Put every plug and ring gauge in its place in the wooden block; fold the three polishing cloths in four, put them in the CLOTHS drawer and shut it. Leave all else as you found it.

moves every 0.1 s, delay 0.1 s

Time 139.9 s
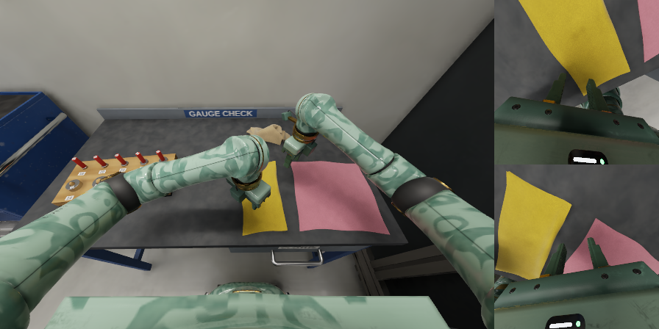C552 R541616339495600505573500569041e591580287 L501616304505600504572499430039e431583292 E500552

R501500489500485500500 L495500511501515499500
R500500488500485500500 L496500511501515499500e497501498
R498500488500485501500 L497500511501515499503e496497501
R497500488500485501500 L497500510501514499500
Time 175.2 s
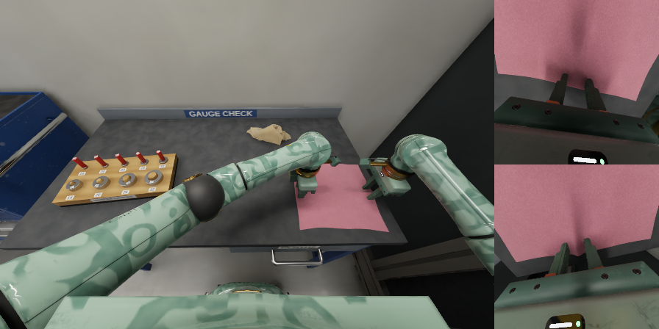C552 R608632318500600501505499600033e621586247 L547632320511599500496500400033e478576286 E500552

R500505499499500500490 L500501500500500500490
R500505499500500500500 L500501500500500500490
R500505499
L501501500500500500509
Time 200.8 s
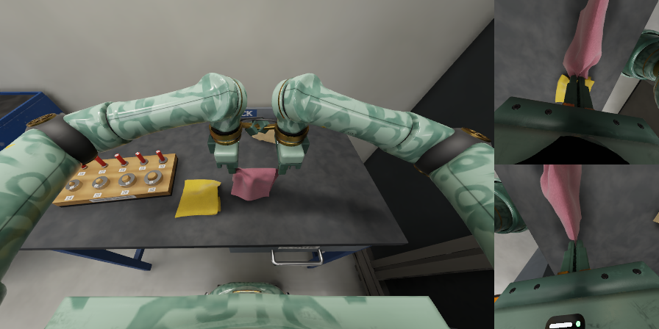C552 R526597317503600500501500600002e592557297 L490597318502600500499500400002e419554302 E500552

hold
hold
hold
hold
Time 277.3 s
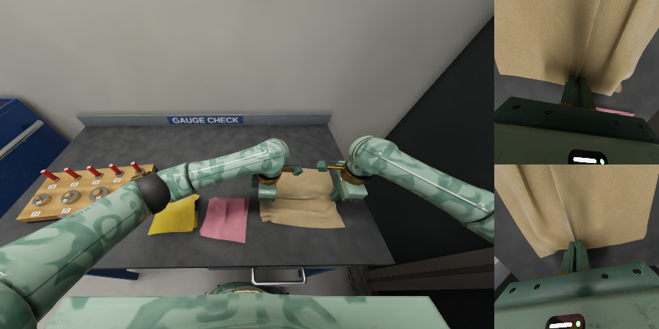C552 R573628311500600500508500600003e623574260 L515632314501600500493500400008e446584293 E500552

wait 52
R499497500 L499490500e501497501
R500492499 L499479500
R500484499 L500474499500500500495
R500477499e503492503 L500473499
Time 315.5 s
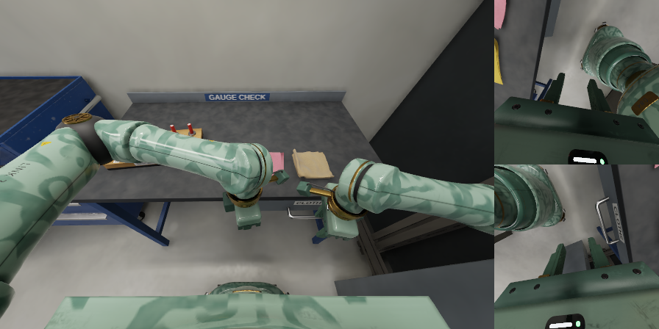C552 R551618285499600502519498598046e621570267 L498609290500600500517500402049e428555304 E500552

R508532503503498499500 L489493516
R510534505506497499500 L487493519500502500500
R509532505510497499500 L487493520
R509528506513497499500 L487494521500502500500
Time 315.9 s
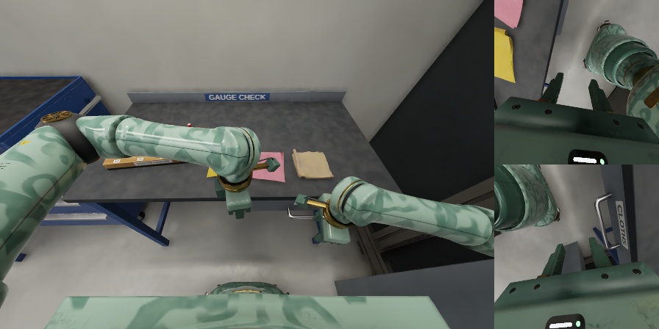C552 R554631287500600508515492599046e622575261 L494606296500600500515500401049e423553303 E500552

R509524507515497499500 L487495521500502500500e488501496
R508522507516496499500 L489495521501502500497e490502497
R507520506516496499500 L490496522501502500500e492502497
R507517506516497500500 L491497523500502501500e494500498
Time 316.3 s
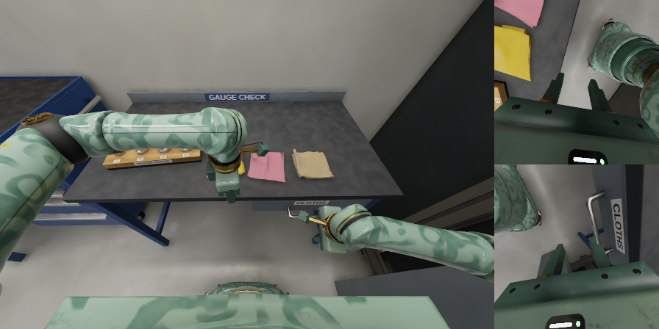C552 R558642290501596529509471595046e624579251 L489604306501600500512500401046e417553302 E500552

R506514506515497500500 L492499522500502501500
R505513506515497499500 L493500523501502500500
R504512507516498499500 L493500523501502500500
R502510506516499499500 L493500523500503500503
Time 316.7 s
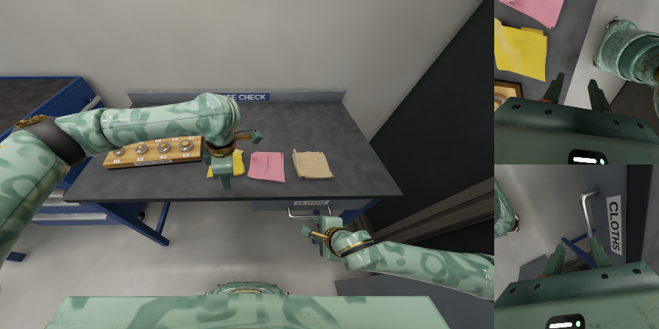C552 R561649293501585552504448585046e625581243 L485604318500600500508500400046e415554301 E500552

R502509506516499499500 L494500524
R503508506516499500500 L494501524501502500500
R502507506516499500500 L494502523501502500500
R502506506515499499500 L494502523500502500500
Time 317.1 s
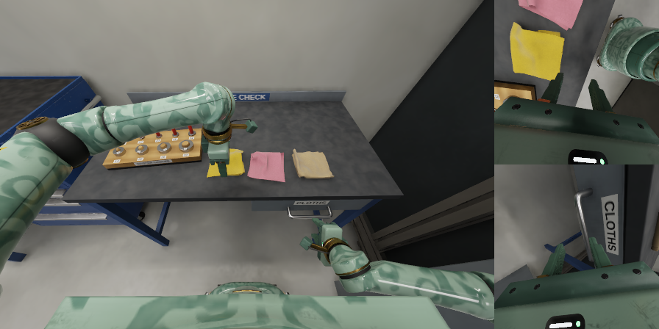C552 R562653295501572569502431572046e624583239 L482604327500600500505500400049e415554301 E500552

R501505506515499499500 L494503524500502500500
R501504506515499499500 L494504524501502500500
R500503506515500500500 L494504524501502500500
R500503506515500500500 L494504523501502500500
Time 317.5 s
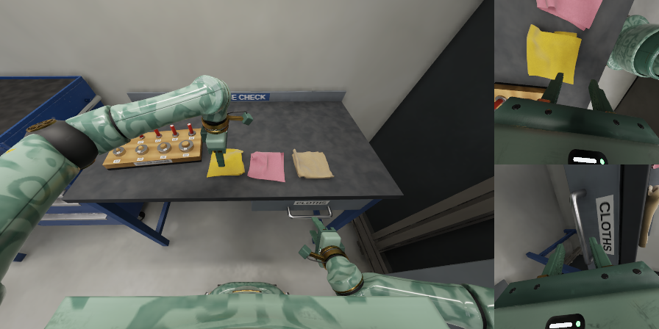C552 R562655298501555584500416555046e622587236 L479606338500600499502499400049e417556301 E500552

R500502506512500500500 L495504518501502500500
R500500503508500500500 L496503512
R500499501504500500500 L498501506
hold
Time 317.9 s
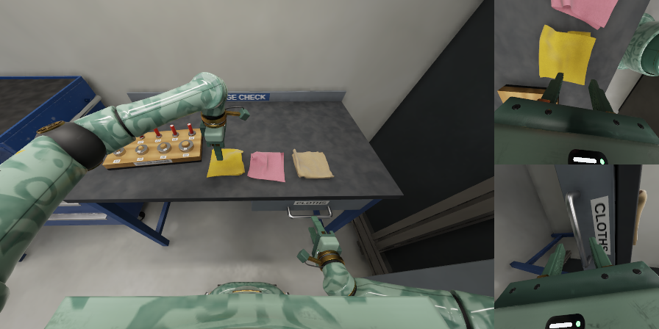C552 R562656300501541591500409541046e618592234 L477608345500600500499500400049e420557302 E500552

hold
R500501505500500500497
R500502510
R500503513500500500495
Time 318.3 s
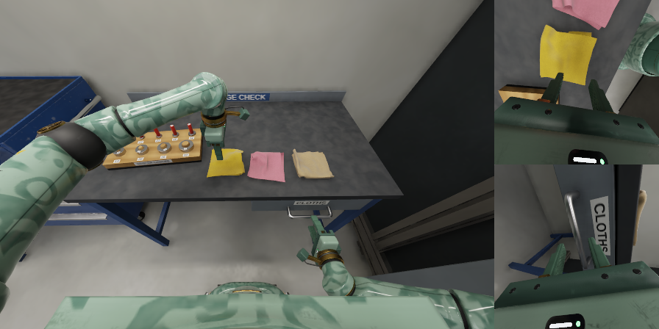C552 R562656303501541591500409541043e618592235 L477608345500600500500500400049e420557302 E500552

R499504515500500500492
R499505517e495503512
R500505516
R500505512
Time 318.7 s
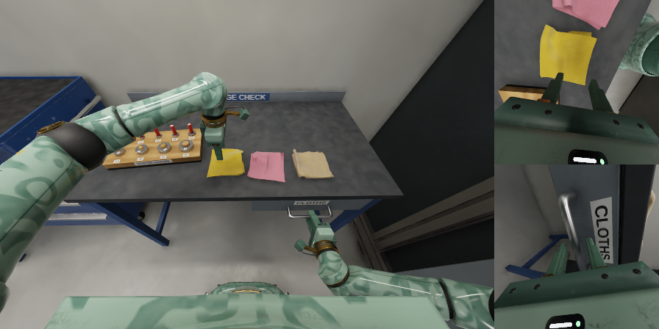C552 R562659310501541591500409541035e616593239 L477608345500600500500500400049e420557302 E500552

R500504508
hold
hold
hold
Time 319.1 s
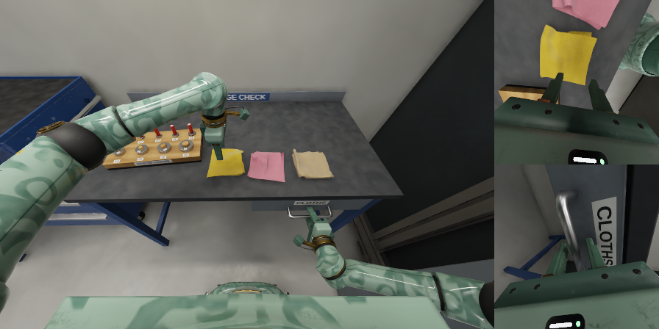C552 R562660312501541591500409541035e615594240 L477608345500600500500500400049e420557302 E500552

R500500500500500500465
hold
hold
hold
hold
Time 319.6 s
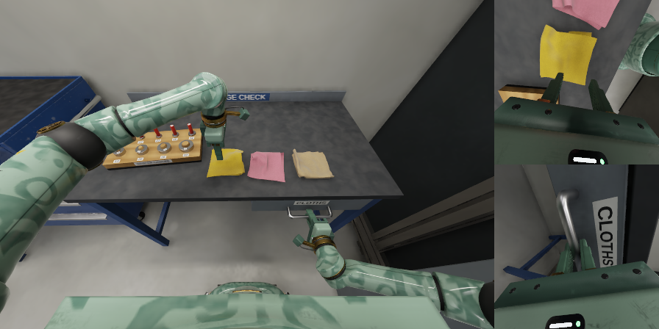C552 R562660312501541591499409541014e615594241 L477608345500600500500500400049e420557302 E500552

hold
R500499494
R500499487
R500499480
R500499477
R500499477
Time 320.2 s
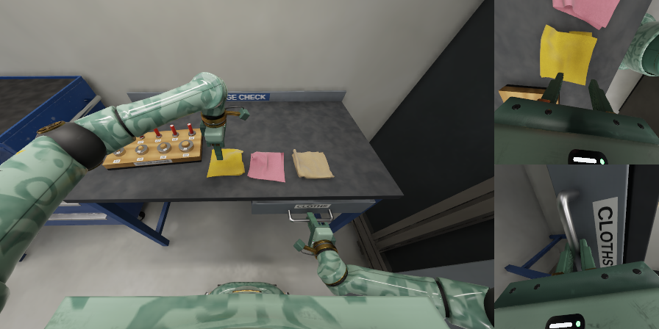C552 R562660307501541591499409541014e616594238 L477608345500600500500500400049e420557302 E500552

R500499477
R500499477
R500499477e503498492
R500499476e503498492
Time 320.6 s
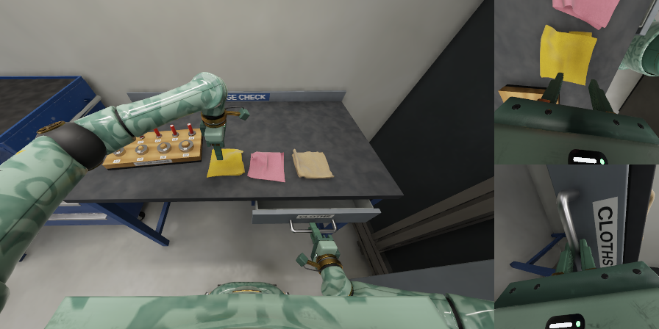C552 R562660297501541591499409541014e617593232 L477608345500600500500500400049e420557302 E500552

R500499477e502498490
R500499477e502498489
R501499477e502498490
R501499476
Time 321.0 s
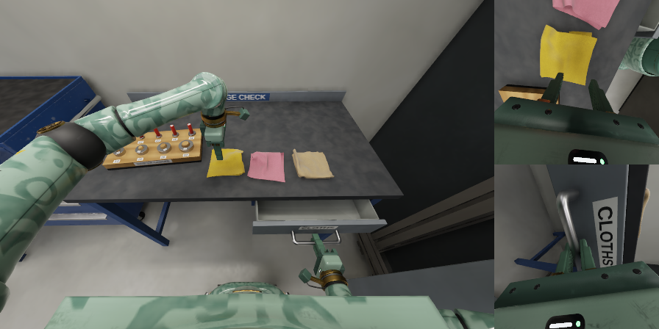C552 R562660286501541591499409541014e618593227 L477608345500600500500500400049e420557302 E500552

R500499477
R500499477
R500499477
R500499476
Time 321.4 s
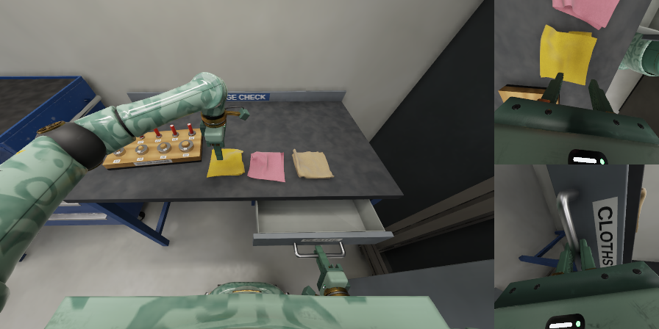C552 R562660278501541591499409541014e618592224 L477608345500600500500500400049e420557302 E500552

R500499477
R500499482
R500499488
R500499493
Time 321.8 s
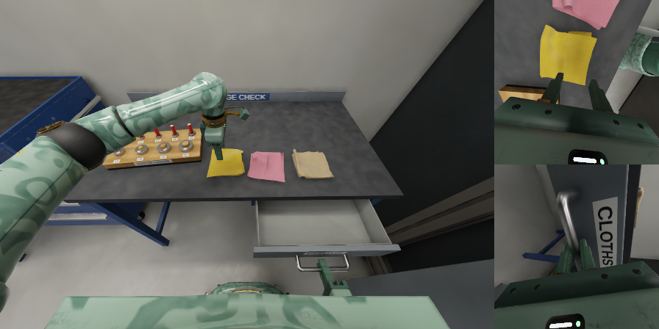C552 R563660268501540591499409540014e618592219 L477608345500600500500500400049e420557302 E500552

hold
hold
hold
R500499494
R500499488
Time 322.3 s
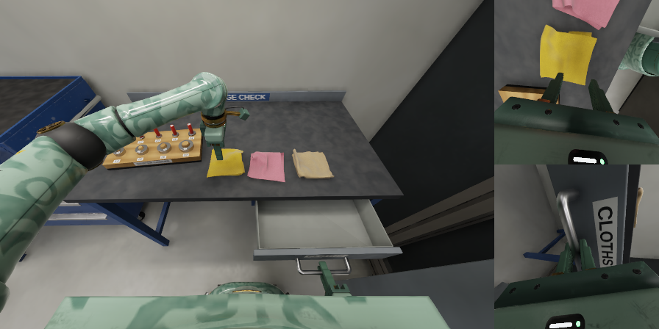C552 R563660266501541591499409541014e618592218 L477608345500600500500500400049e420557302 E500552

R500499482500501501500
R500499479e500499494
R500499478
R500499480
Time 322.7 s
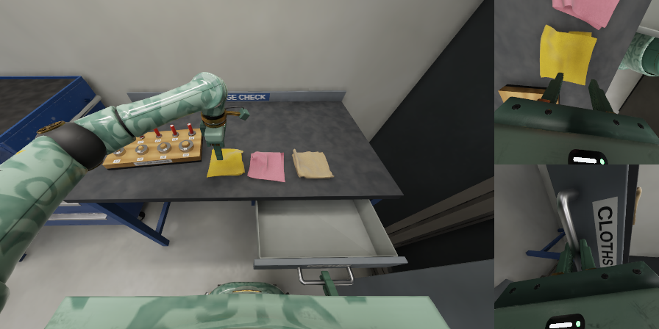C552 R563660258501540591499409540014e617592215 L477608345500600500500500400049e420557302 E500552

R500499483
R500499488
R500499494
hold
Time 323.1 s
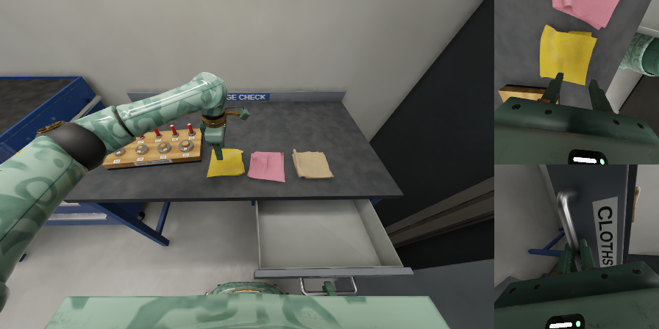C552 R563660254501540591499409540014e617592213 L477608345500600500500500400049e420557302 E500552

hold
R500499498500500501522
hold
hold
R500499500
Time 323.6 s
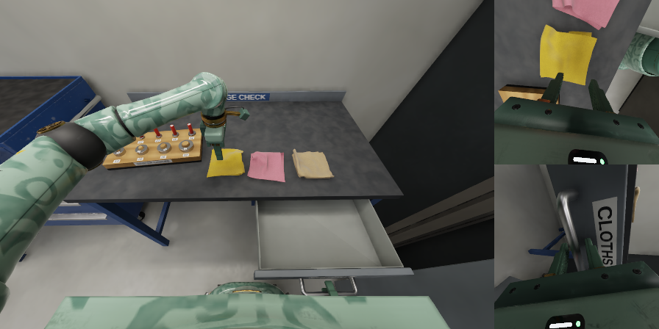C552 R563660253501540591500409540036e617592212 L477608345500600500500500400049e420557302 E500552

hold
hold
hold
R500496486 L501499500500497500500
R500490475500500500503 L502499501500494500500
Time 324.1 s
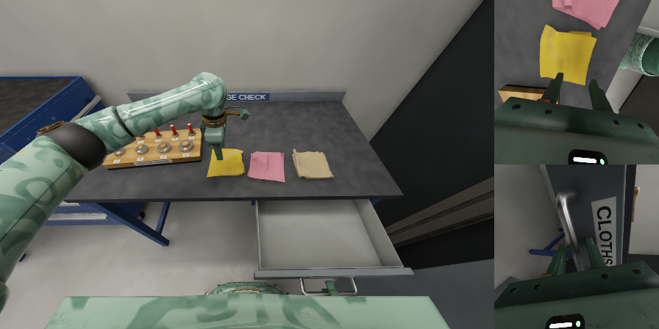C552 R563659251501541591500409541036e617591211 L478608345500600500501500400049e420557302 E500552

R501478480 L502499501500491501500
R501468492500500500504 L502500501501488501500e504501501
R502460501 L503501502501487501500
R503457508 L503501502500487501503
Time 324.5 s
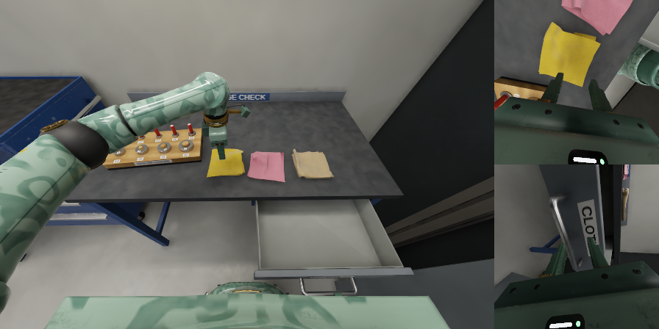C552 R563646246501541591500409541040e622584209 L479608346499600501518501402049e422557302 E500552

R504460520e516481513 L503500501500487501500
R505466532501500500503e515483519 L503500501501488500500
R505477539e512487520 L503501502501488500500
R505488540500500500500 L503501502500488501500
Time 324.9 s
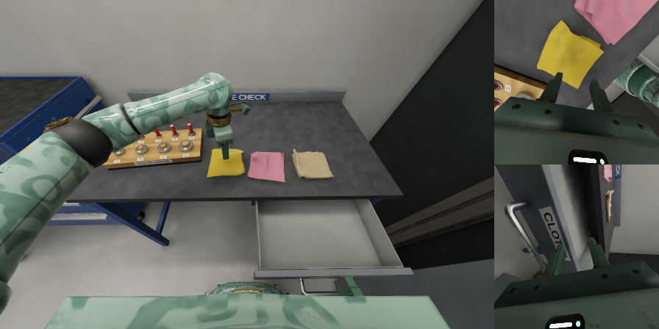C552 R565632258501541591500409541043e628577216 L480608347498600501537502407052e424556303 E500552

R507495542499500500500 L504501501500487501500
R509498543498500500500 L504501501501487501500
R509499544498500500500 L503502501501488501500
R509499545498500500504 L503501501500488501500
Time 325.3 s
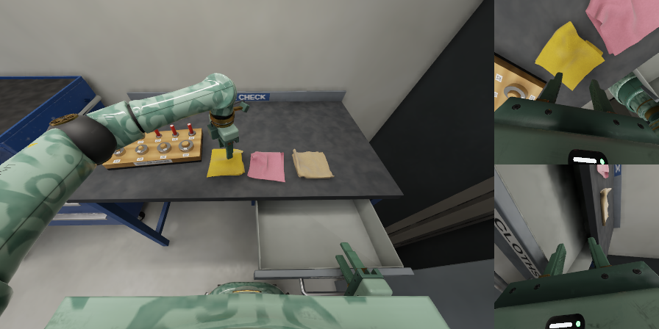C552 R569631278501543590500410543043e631573224 L482609347496600501554503416052e426554304 E500552

R509498544497500500500 L503501502500487501500
R509497544495500500504 L504502502501487501500
R510495543491499500500 L504502501501488500500
R500500500500500500500 L499499499500502500500
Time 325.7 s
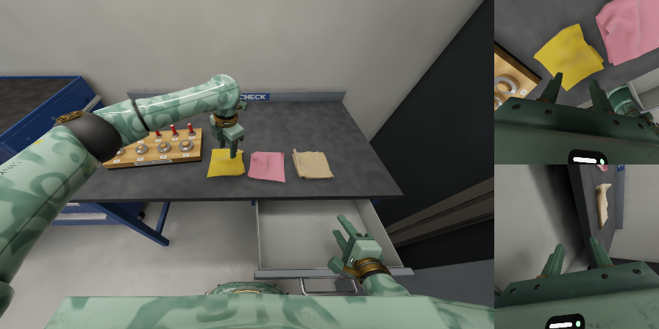C552 R571630290501546589500411546048e633570228 L483610348495600500569504428052e429554304 E500552

hold
hold
R500500499
hold
B500501500
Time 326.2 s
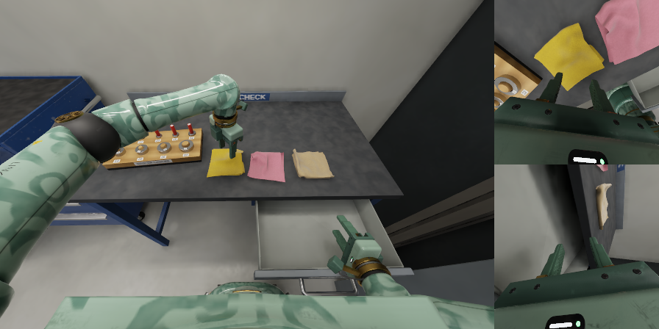C552 R571630290501546589500411546048e633571229 L483610348495600500565504424052e428554304 E500552

B500509500
L500499500 B500521500
R497499500500500500500 B500530500
B500531500
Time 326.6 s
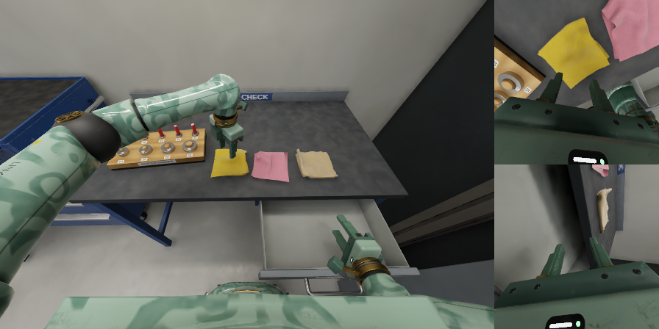C552 R571630290501546589500411546048e633570229 L483610348495600500565504424052e428554304 E500552

B500522500
R502500499
hold
hold
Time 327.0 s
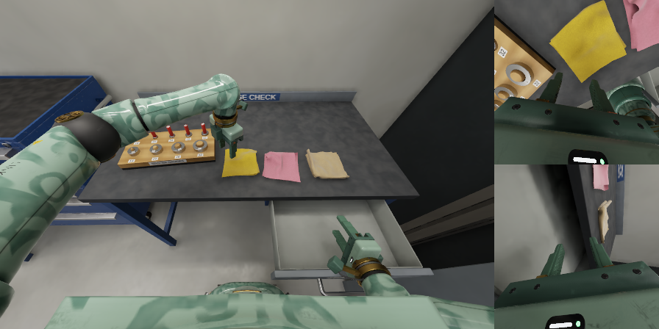C552 R571630290501546589500411546048e633571229 L483610348495600500565504424052e428554304 E500552

hold
hold
hold
hold
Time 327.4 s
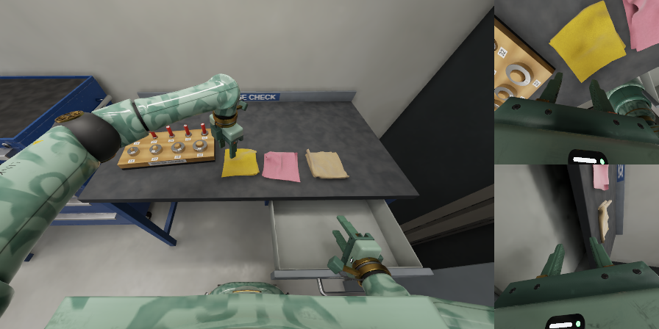C552 R571630290501546589500411546048e632570229 L483610348495600500565504424052e428554304 E500552

hold
hold
R502497512497500500503 L503500500500497500500
R505495525494500500500 L507500500500493500500
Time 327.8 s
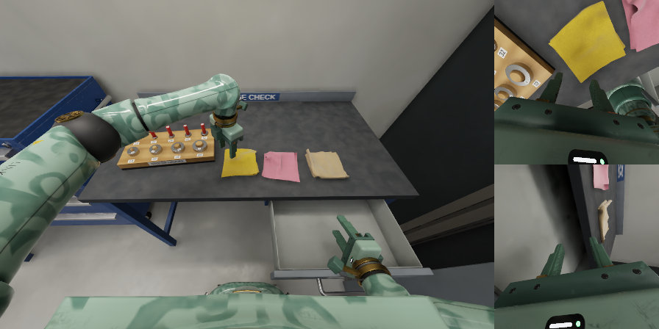C552 R571630291501547588500412547048e633570229 L483610348495600500565504424052e428554304 E500552

R507494534491500500500 L510500501501491501500
R508493538489499500500 L512500501501489501500
R507491537488499500500 L512500501501488500500
R506490533488500500500 L512500501501488500500
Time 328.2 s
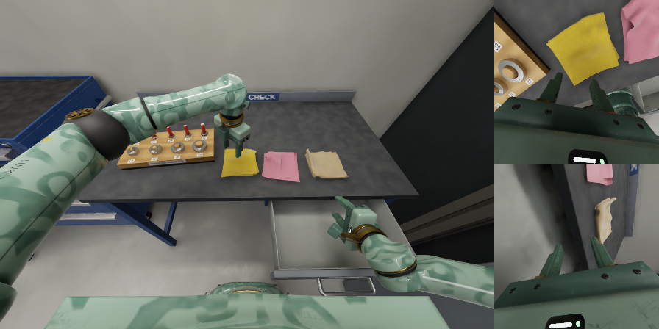C552 R575627309501561579500421561051e634565236 L488610349494600500577505437052e434553305 E500552

R505490528487500500500 L511500501501488501500
R504490525486500500500 L512500501501488501500
R503491522485500500500 L512501501501488500500
R503492519485500500500 L511502501501488500500
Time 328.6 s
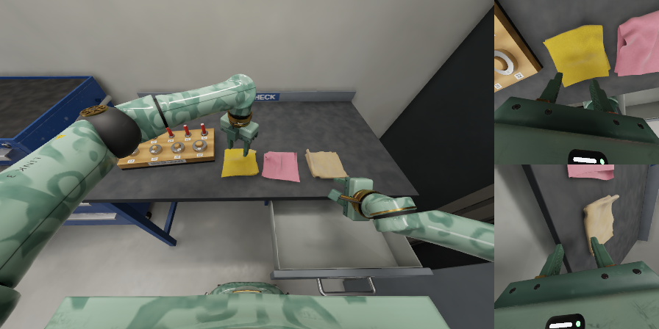C552 R577623320501576565500435576051e633563244 L493610349493600500588506453052e440552306 E500552

R502492518485499501500 L510503501501487501500
R502493517485500501500 L510504502502488502500
R502494515484500500500 L511505502502488501500
R501494514484500500500 L510506501501488501500
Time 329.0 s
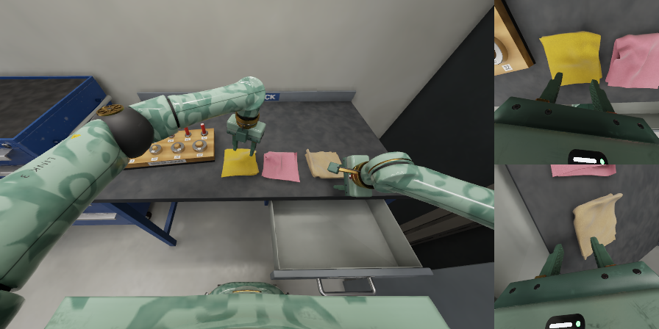C552 R578620328500589546500454589051e630564254 L498612350491600500595509470052e447551305 E500552

R500494514485500500500 L510507501501488501500
R501495513486500500500 L510508501502488501500
R501495512486500500500 L510509501502488501500
R500496510486500500500 L509508501502489501500
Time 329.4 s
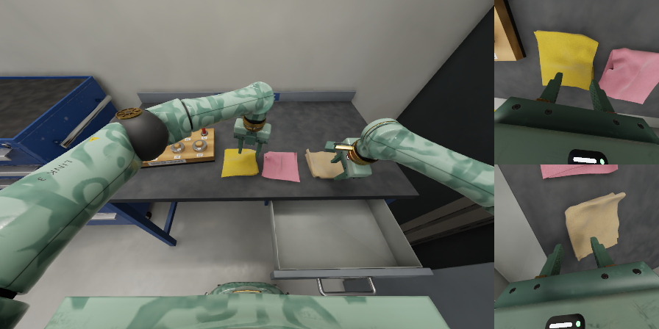C552 R579617334500597525501475597051e625565265 L503616351489599500599511489052e454553304 E500552

R500497507488500499500 L507506502501491501500
R500498504492500499500 L504504501501494501500
R500499502 L502502500
L500500499500499500500
